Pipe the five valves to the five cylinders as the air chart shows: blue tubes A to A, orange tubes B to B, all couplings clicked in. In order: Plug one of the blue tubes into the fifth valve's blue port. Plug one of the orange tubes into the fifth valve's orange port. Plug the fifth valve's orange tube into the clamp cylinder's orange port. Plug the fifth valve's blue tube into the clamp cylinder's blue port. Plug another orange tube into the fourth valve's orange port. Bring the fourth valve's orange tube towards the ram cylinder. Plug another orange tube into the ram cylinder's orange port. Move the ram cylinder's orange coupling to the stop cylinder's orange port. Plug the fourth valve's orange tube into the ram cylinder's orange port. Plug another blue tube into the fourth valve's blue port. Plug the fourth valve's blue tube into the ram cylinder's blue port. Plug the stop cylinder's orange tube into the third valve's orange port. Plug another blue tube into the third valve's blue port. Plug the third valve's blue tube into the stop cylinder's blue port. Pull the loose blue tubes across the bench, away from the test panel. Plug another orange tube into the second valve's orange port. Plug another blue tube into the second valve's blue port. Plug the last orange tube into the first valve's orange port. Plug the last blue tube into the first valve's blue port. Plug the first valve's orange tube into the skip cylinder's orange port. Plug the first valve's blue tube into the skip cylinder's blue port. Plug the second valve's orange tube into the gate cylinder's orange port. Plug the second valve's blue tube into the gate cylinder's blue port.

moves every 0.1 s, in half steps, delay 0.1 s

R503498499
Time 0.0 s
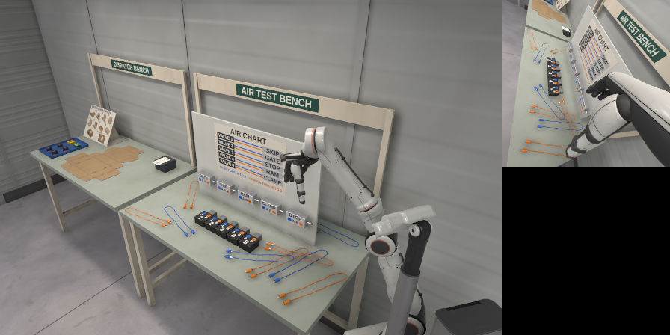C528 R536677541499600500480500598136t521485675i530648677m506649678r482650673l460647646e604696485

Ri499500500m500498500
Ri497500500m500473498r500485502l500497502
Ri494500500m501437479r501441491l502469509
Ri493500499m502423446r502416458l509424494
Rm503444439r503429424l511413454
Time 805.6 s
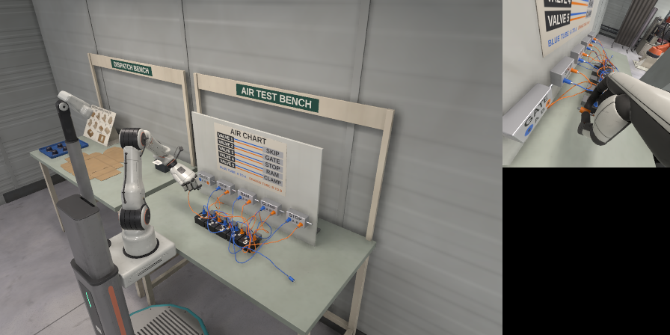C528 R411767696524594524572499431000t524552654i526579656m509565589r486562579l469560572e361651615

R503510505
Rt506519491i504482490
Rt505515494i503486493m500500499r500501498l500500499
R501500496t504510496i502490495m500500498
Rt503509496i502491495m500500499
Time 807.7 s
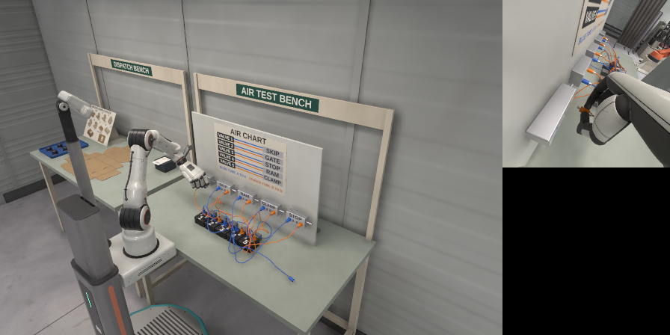C528 R419770707517597520574500433000t526551654i526580657m509564589r486561579l469559572e366657626

R512498511
R507498507t503512495i503487493m500501499r499501499l500501499
R506496505t502509497i502490495l500501500
R506498502
R504498501t502509496
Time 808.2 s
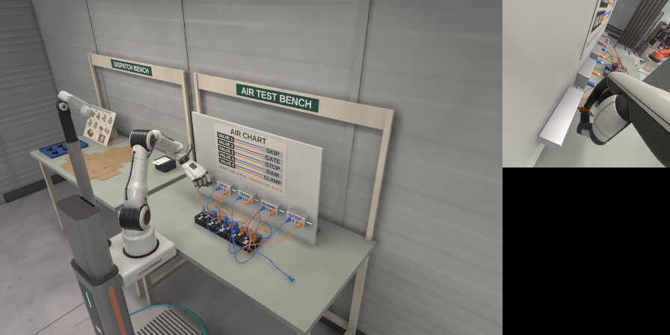C528 R423770711517596520574500433000t526551655i526580657m509565588r485562579l468560571e367658629

R506498500t502512495i502488494m500499501l501499501
R506500500t503514494i503486492
R507500501t503516493i503484491
R507500501t504518491i504482489
R507500501t504520490i504480488
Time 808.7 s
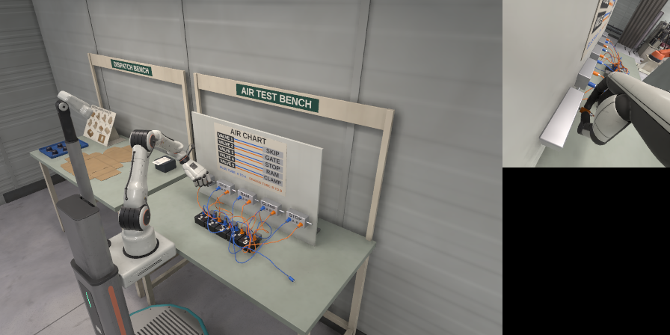C528 R423770712518596520574500433000t525552654i526580657m509564589r485562579l469559572e367659629

R507500501t505521490
hold
hold
hold
R506500505
R508500509
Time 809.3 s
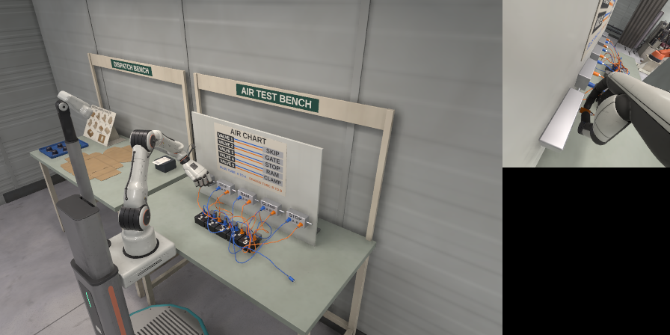C528 R424770711518596520574500433000t524552654i527580657m509564589r485562579l469559572e367659629

R509500511
R511500512
R511500515
R512500516t504520489
R509500514
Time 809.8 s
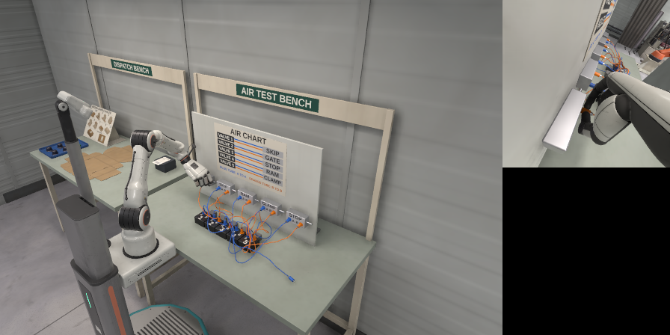C528 R425770713518596520574500433000t524553654i527580657m509564589r485562579l469559572e368660630

R509500514
R509500514
hold
R509502514
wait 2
R506500511499498501500t502510495i501489494
R503500505t501500500i500499500l500500501
R503500503t500499500i500501500l500500501
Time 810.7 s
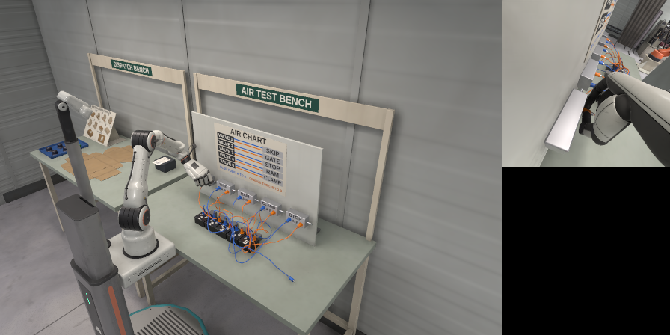C528 R425770713518596520573501432000t522553654i527580657m509564589r485562579l469559572e368660631

R501500499t501498500i501501500l501500500
Rt500498500i500501500l501500500
R500498497t500497500i500502500
R500494497t501490502i499510500m500499506r500498505l501498503
R500486497t502491500i498511499m500499508r500499506l501497505
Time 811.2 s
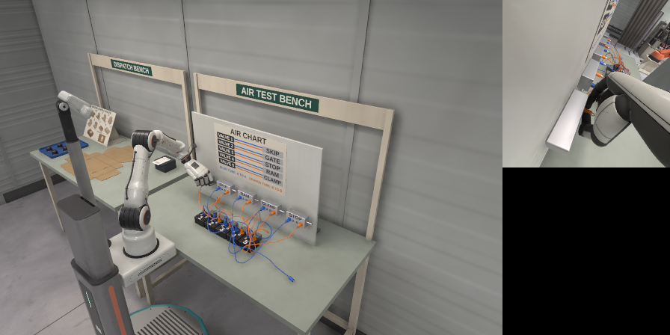C528 R425770713517596520574501433002t522550654i527583657m509564589r485562579l468559572e368660631

R500474497t502495500i498507499m500499508r500497509l501497508
R498464496i499501500m500500509r500499504l501500505
R495456490m500500508r501496506l501500503
R489452485m500500506r501498505l501500502
R483454477l500500502
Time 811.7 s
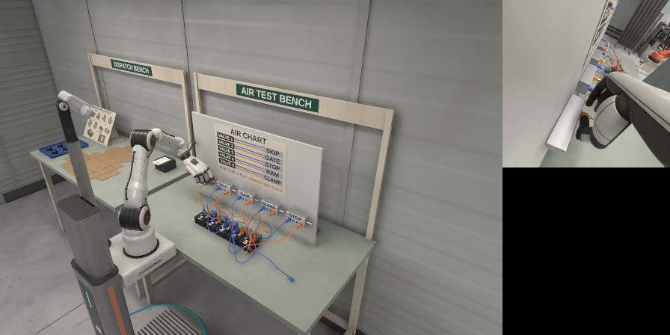C528 R425763713517596520574501433014t524542654i525592656m509562602r486558588l469557580e367658627

R479460473r500500503l500500502
R480472474m500500501l500500503
R488482481l501500502
R494492489l501500502
R498498496l501499501
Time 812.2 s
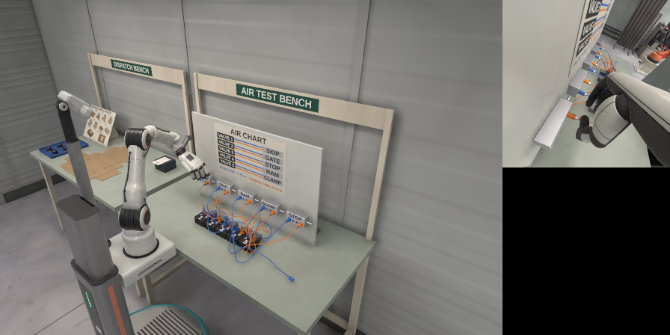C528 R420754707517596520574501433013t524542654i525592657m509562605r486557593l469556584e365653619

hold
hold
R505480491500502500500
R513464479500506500500
R526464459500514500500
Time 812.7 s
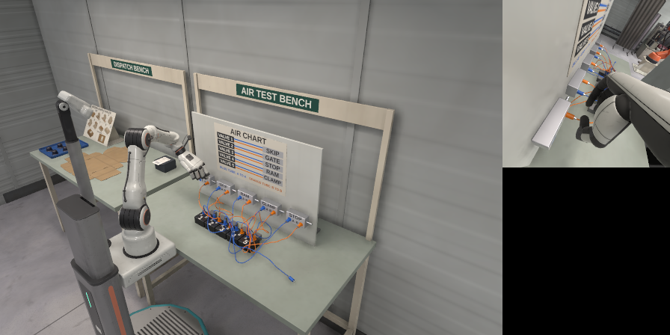C528 R420753707518596520574500432013t524542654i525592657m509562605r486556594l470555585e365653619

R540476440500522497500
R554488425500526497500
R560494414500530497500
R563500411500530497500
R562504413498528496500
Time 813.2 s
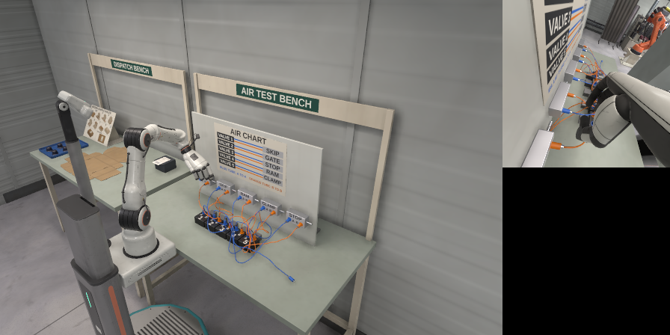C528 R432747690522596516559500419013t524542654i525592657m509562605r486556594l470555585e367650611

R562504413497528497500
R563504411497530497500
R562504413497528497500
R562502413498528496500
R562500413498526496500
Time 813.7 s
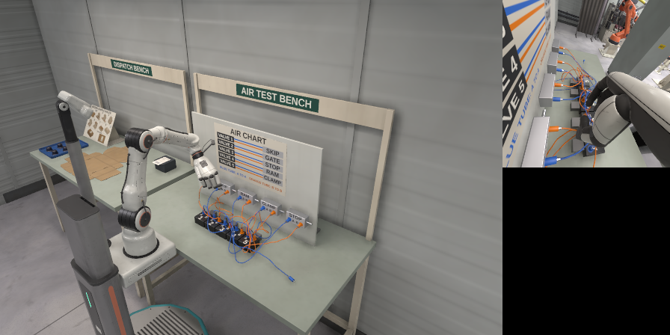C528 R448748667527596510536499407013t524542654i525592657m509562605r486556594l470555585e371648606

R562502413498526496500
R562502413497526497500
R562502413497524497500
R560502414498524496500
R562502413498526496500
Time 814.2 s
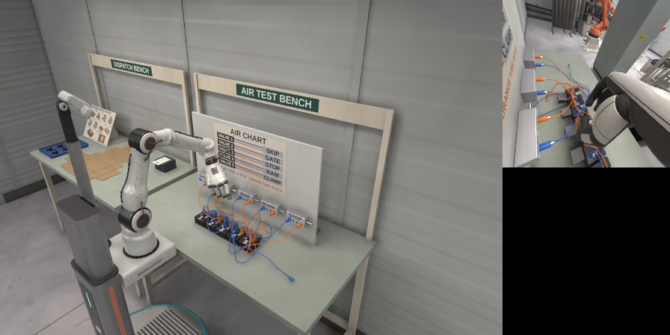C528 R465749643530595502513498401013t524542654i525592657m509562605r486556594l470555585e376648602

R564502413498526496500
R562504416499524499500
R559506416499524499500
R560508414498524496500
R562512413498524496500
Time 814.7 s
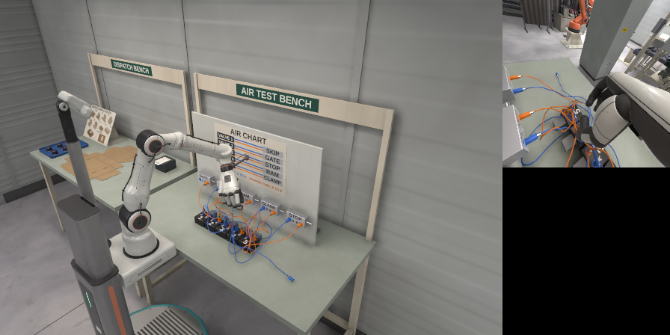C528 R481750622531595496492499400013t524542654i525592657m509562605r486556594l470555585e385650600

R562514413498524496500
R562516416498524496500
R562520416498526496500
R560524417498526496500
R560528417498526496500
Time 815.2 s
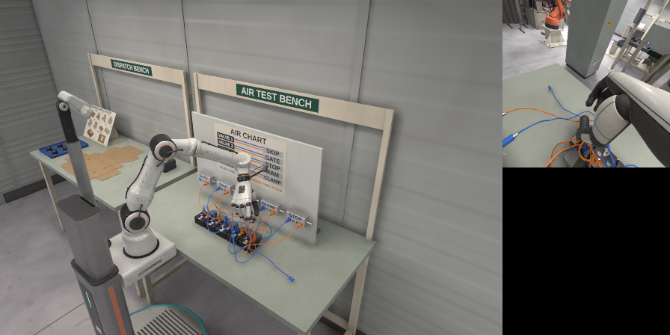C528 R497754598531594489469499405013t524542654i525592657m509562605r486556594l470555585e399655598

R559534419498524496500
R556540419498524496500
R552544423498524496500
R552550426498524496500
R551556430498522496500
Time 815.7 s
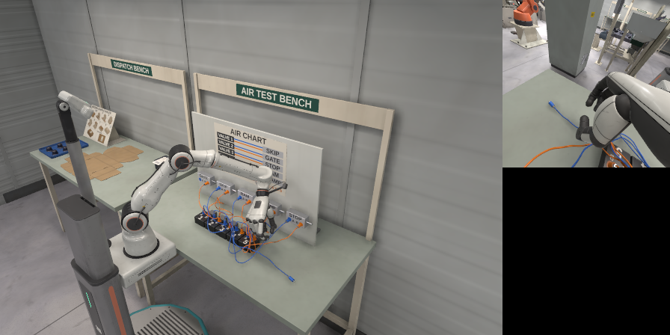C528 R514763576529594481447499415013t524542654i525592657m509562605r486556594l470555585e418668595

R548564431498522496500
R543570437500522497500
R539572444500520497500
R531570456498516496500
R522564469500510494500
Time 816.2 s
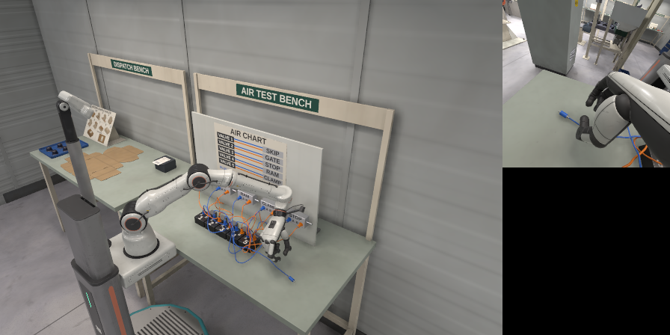C528 R528782555524593473428499431013t524542654i525592657m509562605r486556594l470555585e436690589

R512550484501504496500
R505536494500502497500
R501522499
R500510500
hold
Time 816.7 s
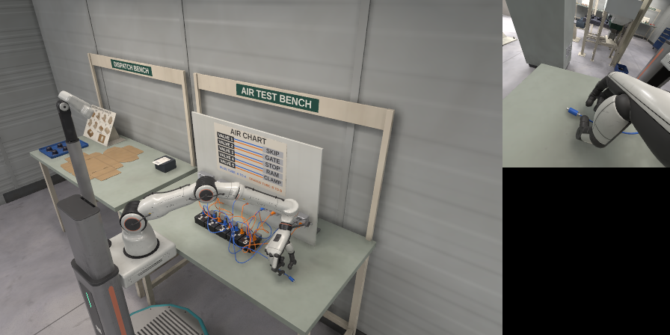C528 R532796550524593471424500435013t524542654i525592657m509562605r486556594l470555585e442703587

R497498500
hold
hold
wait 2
R495498503
hold
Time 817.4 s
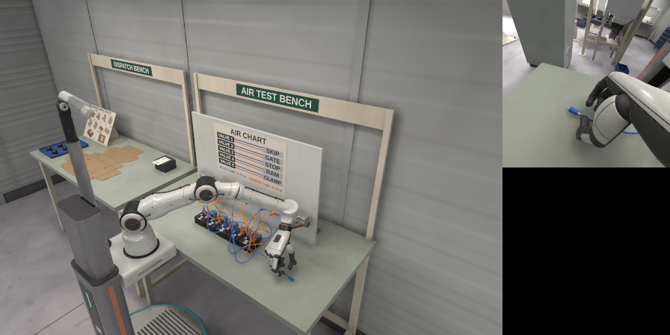C528 R532796550525593472424500435013t524542654i525592657m509562605r486556594l470555585e442703587

R496496502
hold
hold
R506500487500506500500
R516504476500512500500
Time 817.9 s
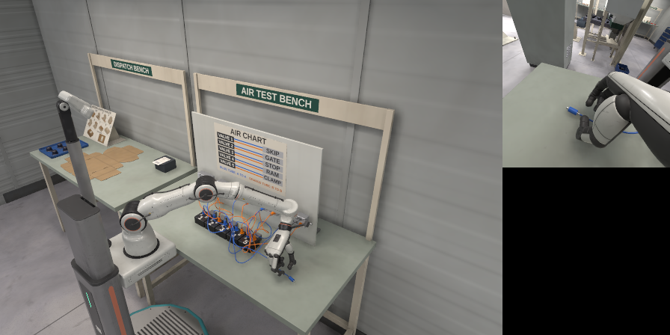C528 R532796551524593472424500435013t524542654i525592657m509562605r486556594l470555585e442702587

R518512473500512500500
R516516476500510500500
R509520484
R504524490
R501518496
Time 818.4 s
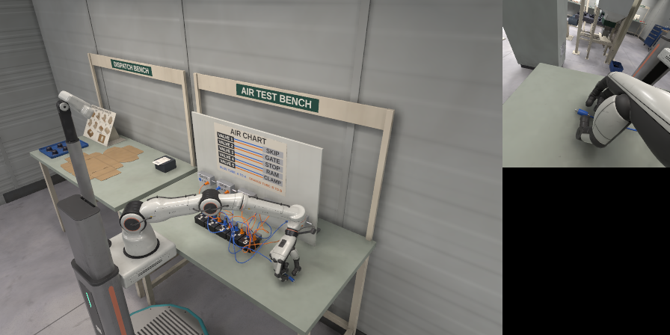C528 R536800545521593470419500442013t524542654i525592657m509562605r486556594l470555585e446718584

R499512499
R500504500
R497502500500502500500
hold
Rt500499501i499500500
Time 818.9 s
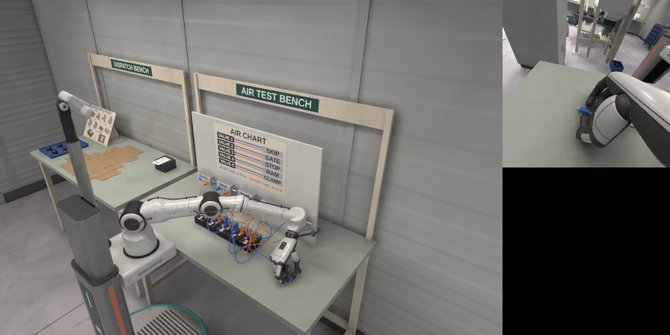C528 R536803545521593470418500442013t524543654i525592656m509562605r486556594l470555585e446721584

hold
hold
Rt500504501i500495501
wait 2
Rt500503500i501495500
Ri501495500
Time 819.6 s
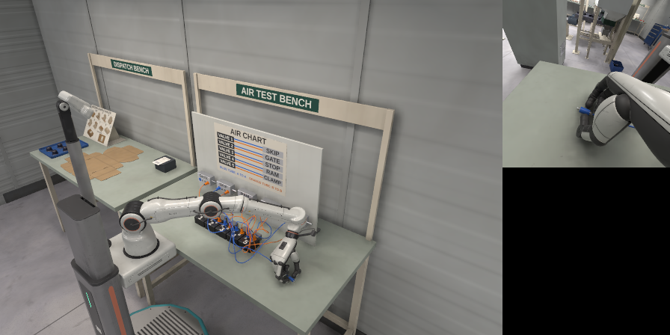C528 R536803545521593470418500443007t525546655i525587657m509562605r486556594l470555585e446722584

Ri501495500
Rt499503500i500495500
Rt499503500i500495500
Rt500499500i500499500
Rt500503498i501496497m500500498r499501498l500501498
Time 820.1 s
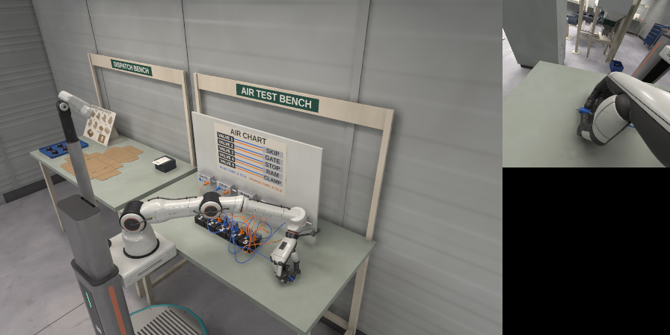C528 R536803545521593470418500443001t525549655i526581657m509562605r486556594l470555585e446722584

Rt501507496i502493495m500499495r500500496l501500496
Rt501510496i502490495r500500496l501500496
Ri501491496m500500495r500500496l501501496
Rt501510497i501491496m500500495r500500496l501501496
Rr500501496
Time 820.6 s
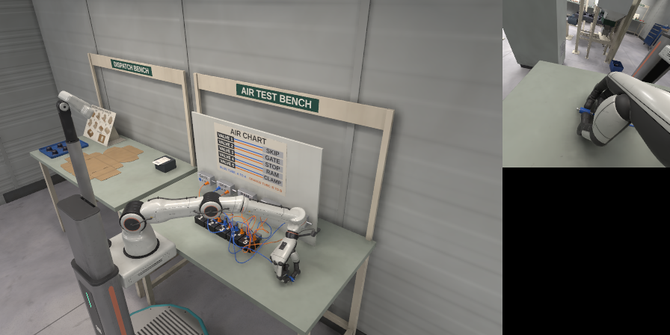C528 R536803545521593470418500443000t525550653i526579656m509561600r486556589l470556580e447722584

Ri502490496m500500496r500501496l500501497
Rt501510496m500500496r500501496l500501497
hold
Rm500500496r499501497l500501497
hold
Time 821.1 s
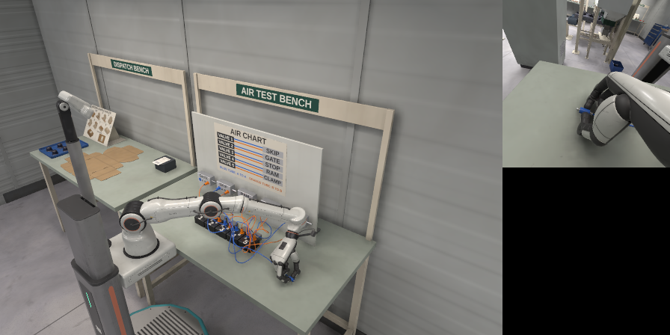C528 R536803545521593470418500443000t525550654i526579656m509562593r487557583l470558575e447722584

Rm500501497r499502498l500501498
hold
Rm500502499r500502499l500501499
R499498499t502516493i503485491r500502499
R497492500t502520491i503482489
R497484500t502521490i503480488
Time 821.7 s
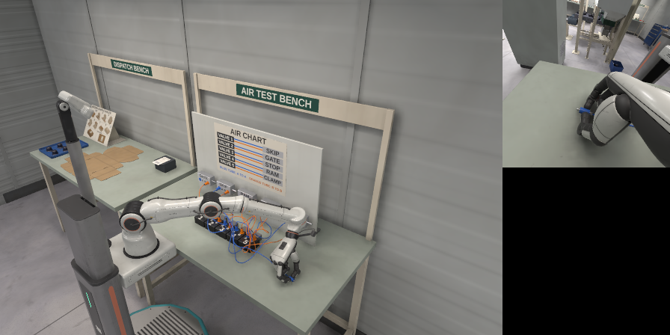C528 R536803545521593470418500443000t525550654i527579656m509564589r486560580l469560573e447722584

R499474499t502517493i501484491m500501499r499501499l500500499
R496466499t502512495i500488494m500501498r499502498
R496458499t502509496i498491495
R497456500t503513494i494491495r500501499
R497464500t503511495i498492496m500500501
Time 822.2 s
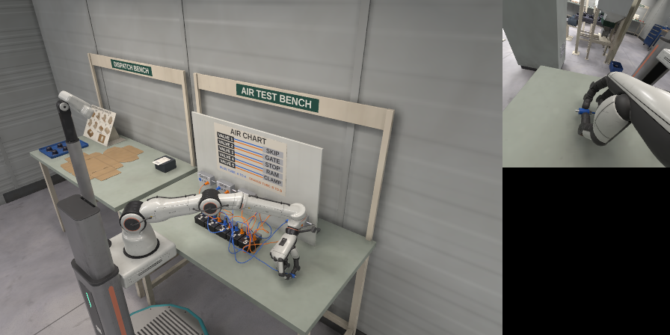C528 R536796545521593470418500442000t524550655i529578656m509565588r485562579l468560572e446717584

R497474500
R497486500
Rt503510495
R497496500
hold
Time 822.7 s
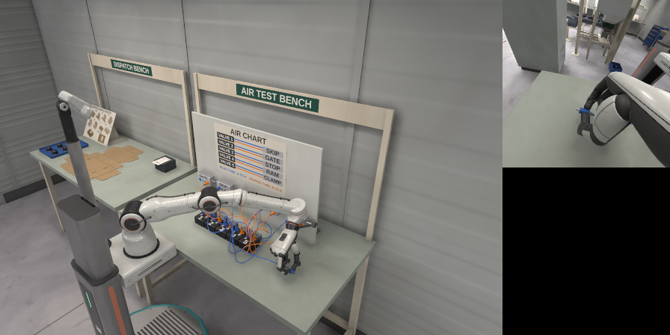C528 R536790545521593470418500443000t525550655i526579657m509565589r486562578l468560571e445715584

hold
R492480503500498500500
R482460508499496499500
R468440517499494499500t501511495i502490494m500499500r500499501l501500501
R456432528500490500500t501513494i502488493
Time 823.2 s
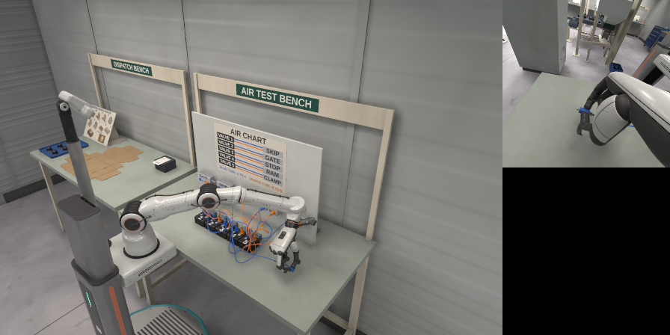C528 R535787545522593469419500441000t526550654i526579657m509565589r486562578l468560571e444708584

R445422537499488501500t502515493i503486492
R437420540499488501500t502517492i503484491
R435422543499486501500t503519491i504482490
R433424545497486503500t503521490i504480488
R432424546497486503500
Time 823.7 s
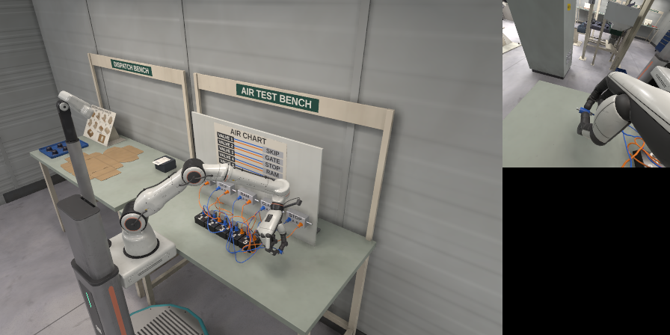C528 R521767555526592471427500432000t525551654i526579657m509564589r486561580l469560572e428678588

R433426548497484503500
R432428549497484503500
R432430549497484503500
R431432551497484503500
R431434551497484503500
